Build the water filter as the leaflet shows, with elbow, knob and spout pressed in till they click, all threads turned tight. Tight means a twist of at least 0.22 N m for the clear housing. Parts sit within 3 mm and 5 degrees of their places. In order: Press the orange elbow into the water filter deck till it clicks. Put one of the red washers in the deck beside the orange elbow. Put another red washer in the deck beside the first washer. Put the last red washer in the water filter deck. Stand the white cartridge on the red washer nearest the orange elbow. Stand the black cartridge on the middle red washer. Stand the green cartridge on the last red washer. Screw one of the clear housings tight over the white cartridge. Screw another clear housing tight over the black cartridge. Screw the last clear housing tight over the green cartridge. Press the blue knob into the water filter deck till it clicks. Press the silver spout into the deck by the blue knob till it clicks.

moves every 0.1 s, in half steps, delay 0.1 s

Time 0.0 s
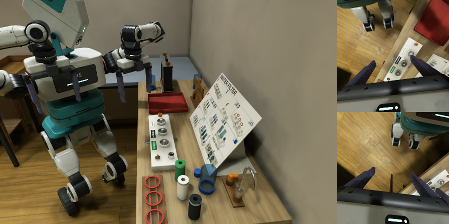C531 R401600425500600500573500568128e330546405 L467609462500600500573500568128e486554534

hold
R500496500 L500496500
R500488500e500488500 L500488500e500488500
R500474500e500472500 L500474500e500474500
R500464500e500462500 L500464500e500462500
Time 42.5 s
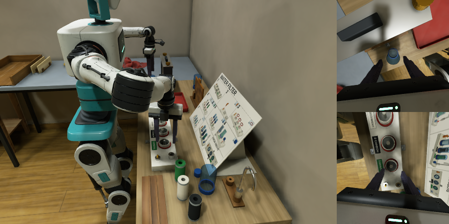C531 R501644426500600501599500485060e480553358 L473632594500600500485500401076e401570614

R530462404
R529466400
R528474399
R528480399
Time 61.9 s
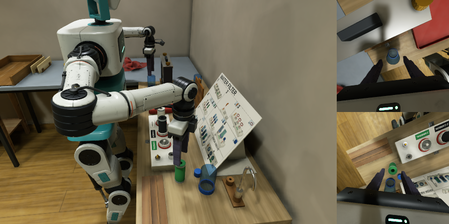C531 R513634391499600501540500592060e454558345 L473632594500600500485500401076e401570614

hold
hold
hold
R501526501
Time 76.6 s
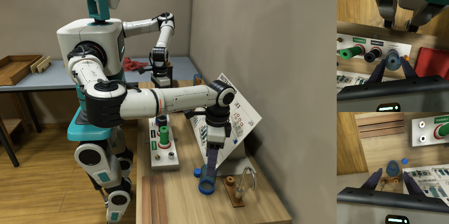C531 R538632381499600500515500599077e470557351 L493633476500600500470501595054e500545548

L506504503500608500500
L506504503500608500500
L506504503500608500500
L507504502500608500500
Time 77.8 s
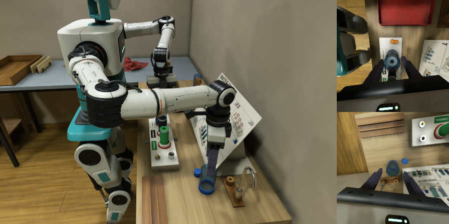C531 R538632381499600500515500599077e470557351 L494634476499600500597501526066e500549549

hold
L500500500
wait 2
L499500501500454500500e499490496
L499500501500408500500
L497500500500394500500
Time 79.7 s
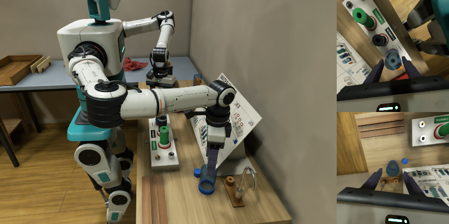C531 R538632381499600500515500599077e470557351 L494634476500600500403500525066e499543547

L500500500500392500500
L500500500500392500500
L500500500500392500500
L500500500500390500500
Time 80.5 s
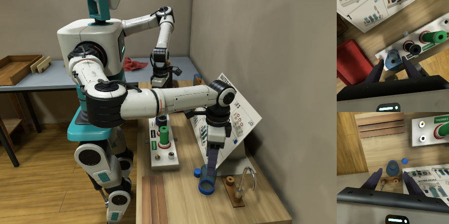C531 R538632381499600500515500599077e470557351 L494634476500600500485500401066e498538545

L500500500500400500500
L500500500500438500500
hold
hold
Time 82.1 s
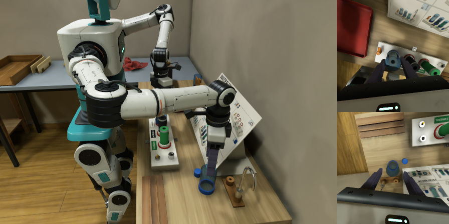C531 R538632381499600500515500599077e470557351 L494634476500600500539500408055e498536545

L499500501500608500500
L499500501500608500500
L500500503500610500500
L498500504500610500500e501508504
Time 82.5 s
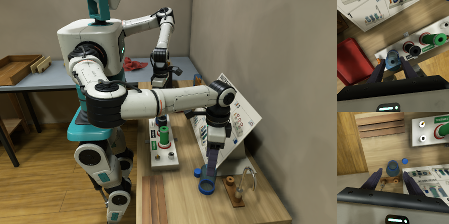C531 R538632381499600500515500599077e470557351 L494634476500600500469500405055e499539546

L498500504500610500500
L500500506500610500500
L500500506500610500500
L500500506500608500500
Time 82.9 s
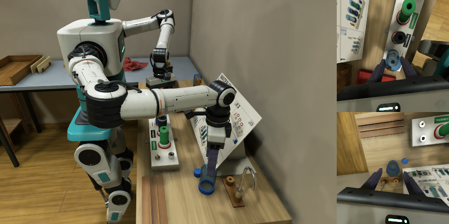C531 R538632381499600500515500599077e470557351 L494634475500600500408500460055e499542546

L501500507500608500500
L503500506500610500500e500502506
L503500506500610500500
L503500506500610500500
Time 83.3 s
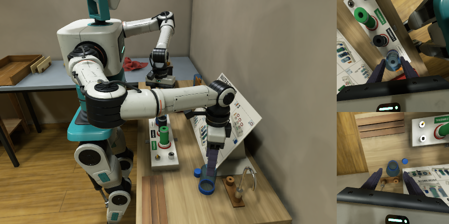C531 R538632381499600500515500599077e470557351 L494634475500600500413500550055e500544547

L506500506500610500500
L506500506500608500500
L506500506500608500500
L506500503500610500500
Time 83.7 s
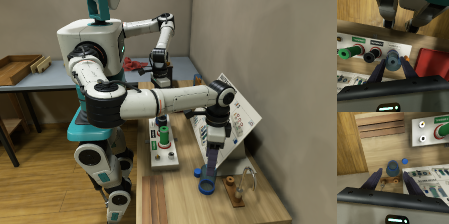C531 R538632381499600500515500599077e470557351 L493634476500600500478500598055e500546548

L506500503500610500500e500500506
L506500503500608500500
L506500503500608500500
L506500500500610500500
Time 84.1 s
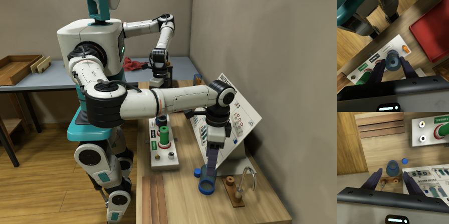C531 R538632381499600500515500599077e470557351 L493634476500600500557500582055e500547549

L506500500500610500500
L506500500500602500511
L504500499500564500500
hold
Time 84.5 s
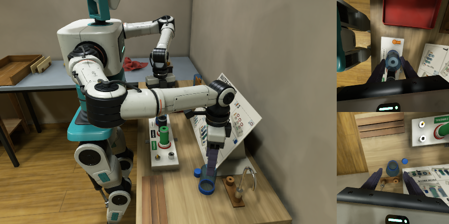C531 R538632381499600500515500599077e470557351 L494634476500600500596500529055e500549549

hold
hold
hold
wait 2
L500500500500454500500
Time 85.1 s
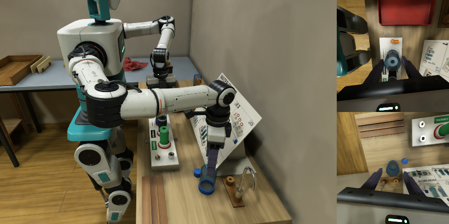C531 R538632381499600500515500599077e470557351 L494634476500600500597500526066e500549549

L500500500500408500500e499488499
L500500500500394500500
L500500500500392500500
L500500500499392501500
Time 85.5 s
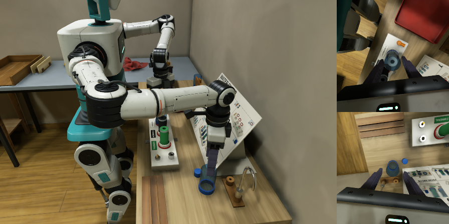C531 R538632381499600500515500599077e470557351 L494634476500600500569500572066e500547548

L500500500499392501500
L500500500500392500500
L500500500500392500500
L500500500500392500500e499488496
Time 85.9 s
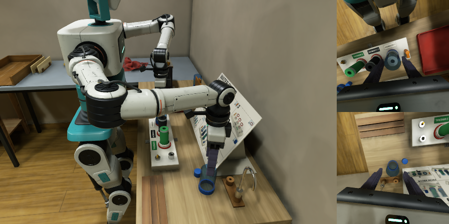C531 R538632381499600500515500599077e470557351 L494634476500600500483500598066e500547549

L501500501500392500500
L500500500500392500500
L500500500500392500500
L500500500500392500500
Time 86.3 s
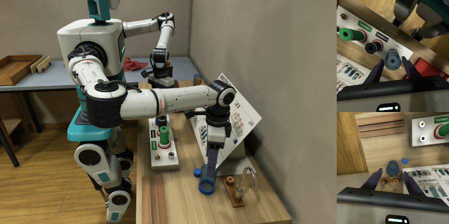C531 R538632381499600500515500599077e470557351 L494634476500600500415500553066e500545548

L500500500500392500500e499488496
L500500500500392500500
L500500500500392500500
L500500500500392500500
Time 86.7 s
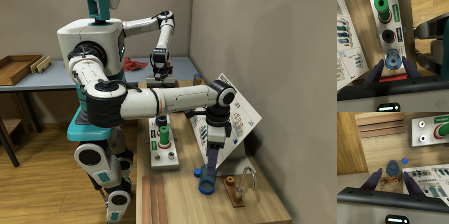C531 R538632381499600500515500599077e470557351 L494634476500600500404500474066e499543547

L500500500500390500500
L500500500500390500500e497486494
L500500500500392500500
L500500500500392500500
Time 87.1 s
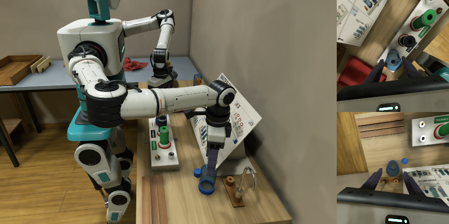C531 R538632381499600500515500599077e470557351 L494634476500600500455500411066e499540546

L500500500500392500500
L500500500500392500500
L500500500500400500500e496484493
L500500500501438499500
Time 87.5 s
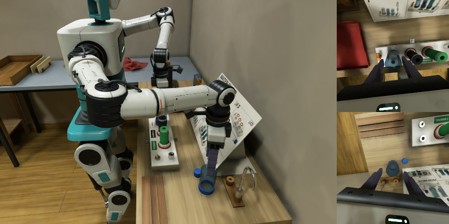C531 R538632381499600500515500599077e470557351 L494634476500600500526500403066e499538546

hold
L499500499500498500500
L500500500499500501482
hold
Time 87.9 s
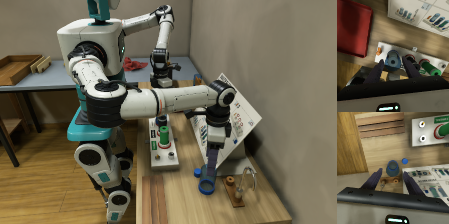C531 R538632381499600500515500599077e470557351 L494634476500600501551500414066e498536544

hold
hold
hold
hold
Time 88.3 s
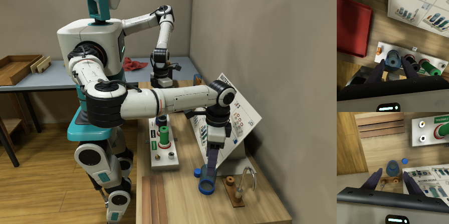C531 R538632381499600500515500599077e470557351 L494634476500600500551500414056e498537545

hold
L499500501501500499492
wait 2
L499500501500546500500
L499500501500592500500
L499500501501608499500
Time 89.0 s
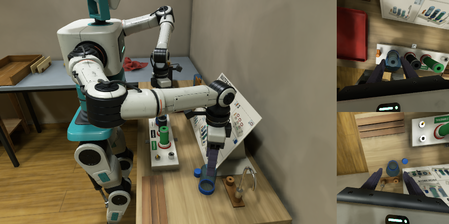C531 R538632381499600500515500599077e470557351 L494634476500600500520500402055e499538545

L499500501500610500500
L500500503500610500500
L498500504500610500500
L498500504500610500500e500502503
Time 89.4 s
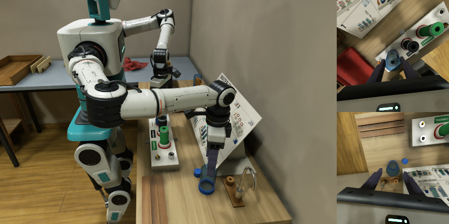C531 R538632381499600500515500599077e470557351 L494634476500600500449500414055e499541546

L500500506500610500500
L500500506500610500500
L500500506500608500500
L501500507500608500500
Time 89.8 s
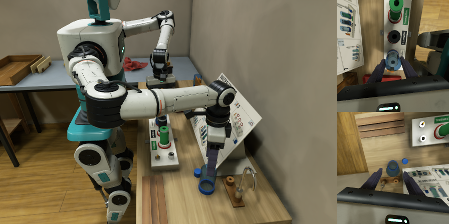C531 R538632381499600500515500599077e470557351 L494635475500600500402500480055e499542546

L503500506500610500500
L503500506500610500500
L503500506500610500500
L504500504500608500500e500500508
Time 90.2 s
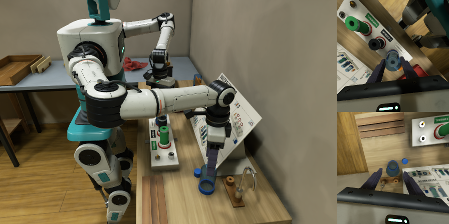C531 R538632381499600500515500599077e470557351 L493635475500600500419500559055e500545547

L506500506500608500500
L504500504500610500500
L506500503500610500500
L506500503500610500500
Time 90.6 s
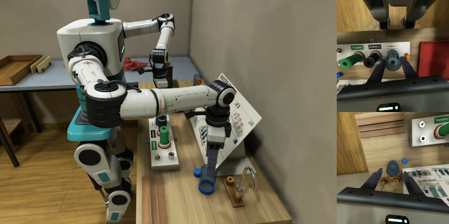C531 R538632381499600500515500599077e470557351 L493635476500600500499500600055e500547548

L506500503500608500500
L506500503500608500500
L506500500500610500500
L506500500500610500500e500500500
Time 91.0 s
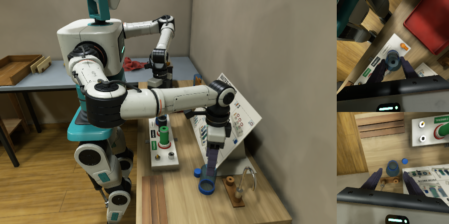C531 R538632381499600500515500599077e470557351 L493635476500600500573500568055e500549549

L506500500500602500511
L504500499500562500500
L504500499500522500500
hold
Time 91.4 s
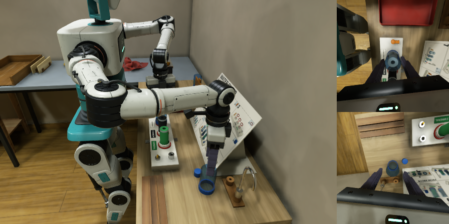C531 R538632381499600500515500599077e470557351 L494635476500600500597500526066e500549549

hold
hold
L500500500500454500500
L500500500500408500500
L500500500500392500500
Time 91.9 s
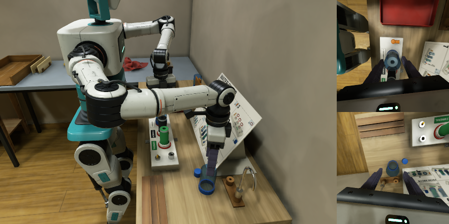C531 R538632381499600500515500599077e470557351 L494635476500600500592500539066e500549549

L500500500500392500500e499488499
L500500500500392500500
L500498500500392500500
L499500501499392501500
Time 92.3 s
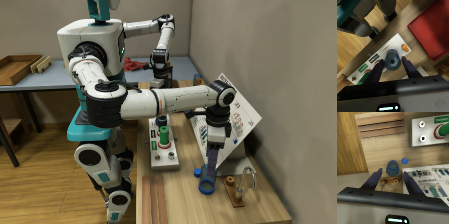C531 R538632381499600500515500599077e470557351 L494635476500600500534500594066e500547548

L499500501499392501500
L500500500500392500500
L500500500500392500500
L500500500500392500500e499488496
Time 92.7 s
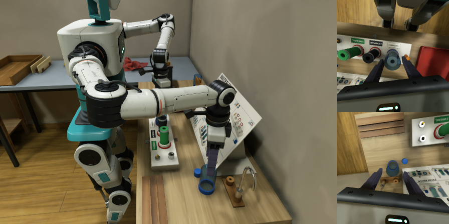C531 R538632381499600500515500599077e470557351 L494635476501600500444500583066e500546548

L500500500500392500500
L501500499500392500500
L500500500500390500500
L500500500500390500500
